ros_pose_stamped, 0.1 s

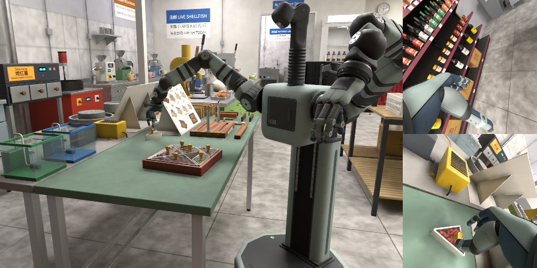R 375 -667 80, 1 1 -100, -1 -100 -1, 22, tips 13 15 104, 13 64 105, 5 36 62, -8 34 55. L 502 449 264, 1 0 -100, -100 -8 -1, 81, tips 13 10 103, 18 -89 104, 3 -89 105, -11 -90 102. Base. Camera 1069 806 411, -55 -80 -23, -82 57 0
right_pose: {position: {x: 0.3747, y: -0.6665, z: 0.0795}, orientation: {x: -1.000, y: 0.003, z: -0.004, w: 0.003}}
right_gripper: {position: 0.0218}
right_thumb: {thumb_x: 0.0128, thumb_y: 0.0155, thumb_z: 0.1043}
right_index: {index_x: 0.0132, index_y: 0.0636, index_z: 0.1047}
right_middle: {middle_x: 0.0055, middle_y: 0.0361, middle_z: 0.0620}
right_ring: {ring_x: -0.0081, ring_y: 0.0337, ring_z: 0.0554}
left_pose: {position: {x: 0.5020, y: 0.4492, z: 0.2637}, orientation: {x: -0.736, y: 0.677, z: -0.005, w: 0.002}}
left_gripper: {position: 0.0806}
left_thumb: {thumb_x: 0.0126, thumb_y: 0.0103, thumb_z: 0.1033}
left_index: {index_x: 0.0177, index_y: -0.0890, index_z: 0.1043}
left_middle: {middle_x: 0.0033, middle_y: -0.0895, middle_z: 0.1053}
left_ring: {ring_x: -0.0106, ring_y: -0.0901, ring_z: 0.1021}
base: {forward: 0.0000, left: 0.0000, turn_left: 0.000}

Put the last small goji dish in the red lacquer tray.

right_pose: {position: {x: 0.3726, y: -0.6669, z: 0.0658}, orientation: {x: -1.000, y: 0.003, z: -0.004, w: -0.002}}
right_gripper: {position: 0.0203}
right_thumb: {thumb_x: 0.0123, thumb_y: 0.0180, thumb_z: 0.1043}
right_index: {index_x: 0.0133, index_y: 0.0628, index_z: 0.1047}
right_middle: {middle_x: 0.0055, middle_y: 0.0362, middle_z: 0.0619}
right_ring: {ring_x: -0.0082, ring_y: 0.0340, ring_z: 0.0550}
left_pose: {position: {x: 0.5021, y: 0.4489, z: 0.2638}, orientation: {x: -0.736, y: 0.677, z: -0.005, w: 0.001}}
base: {forward: 0.0000, left: -0.0001, turn_left: 0.000}
